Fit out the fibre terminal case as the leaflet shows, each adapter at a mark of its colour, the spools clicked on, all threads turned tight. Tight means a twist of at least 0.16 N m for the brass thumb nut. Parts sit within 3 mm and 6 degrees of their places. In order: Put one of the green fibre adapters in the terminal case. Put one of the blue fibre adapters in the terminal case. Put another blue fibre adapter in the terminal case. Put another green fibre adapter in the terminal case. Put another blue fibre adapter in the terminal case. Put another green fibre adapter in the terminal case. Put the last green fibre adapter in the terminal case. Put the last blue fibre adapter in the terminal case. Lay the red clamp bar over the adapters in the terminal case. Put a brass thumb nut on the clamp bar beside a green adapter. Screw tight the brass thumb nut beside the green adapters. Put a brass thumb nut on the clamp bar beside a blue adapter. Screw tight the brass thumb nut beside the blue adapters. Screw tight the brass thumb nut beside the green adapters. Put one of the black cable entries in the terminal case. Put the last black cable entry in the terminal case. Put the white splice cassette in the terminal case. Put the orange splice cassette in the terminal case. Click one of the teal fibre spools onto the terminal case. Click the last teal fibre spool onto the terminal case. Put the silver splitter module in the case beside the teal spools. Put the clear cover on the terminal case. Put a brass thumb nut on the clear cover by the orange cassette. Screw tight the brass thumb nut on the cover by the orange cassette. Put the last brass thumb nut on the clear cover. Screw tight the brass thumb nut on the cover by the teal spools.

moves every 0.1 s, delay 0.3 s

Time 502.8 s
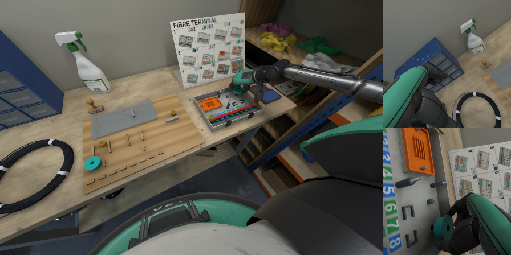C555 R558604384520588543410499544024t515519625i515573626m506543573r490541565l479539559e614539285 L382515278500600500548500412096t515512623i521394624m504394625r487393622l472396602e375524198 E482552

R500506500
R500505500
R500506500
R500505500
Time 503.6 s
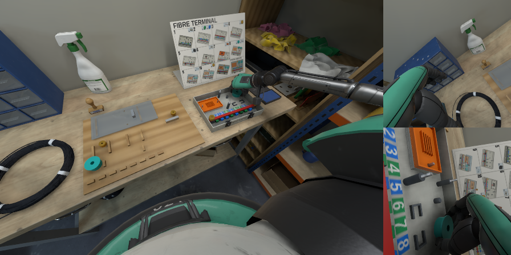C555 R558609384519588543410498544024t515518625i515572626m506543573r490541565l479539559e613539286 L382515278500600500548500412096t515512623i521394624m504394625r487393622l472396602e375524198 E482552

Rt500501500i500499500
Rt501500500i500501500
Rt500499500
Rt500498500i500502500
Rt500497500i500503500
Rt500496500i500503500
Rt500493500i500507500
Rt500495500m500500501r500500501l500500501
hold
Rt500501500
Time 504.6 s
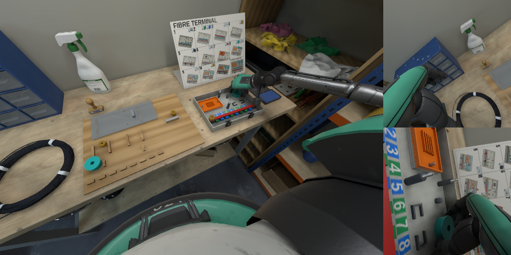C555 R558609384519588543410498544029t515516625i515576626m506543573r490541565l479539559e613540286 L382515278500600500548500412096t515512623i521394624m504394625r487393622l472396602e375524198 E482552

R500497500
R500492500
R500488500
R500487499i500499500
R500489500496500501500t500505500i500495500
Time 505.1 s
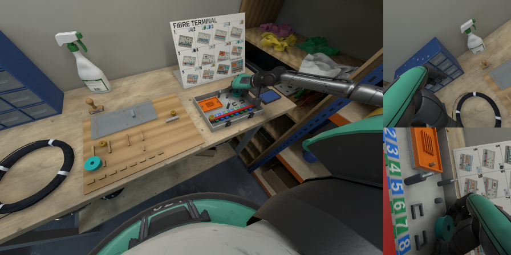C555 R558609384519588543410498544036t515511625i515581626m506543574r490541566l479539560e613540286 L382515278500600500548500412096t515512623i521394624m504394625r487393622l472396602e375524198 E482552

R502494502491500504500t500511500i500489500
R502497504486500506500t500511500i500488500
R502498503485500507500t500506499i500493499
R501498503485500507500t500504499i500496499
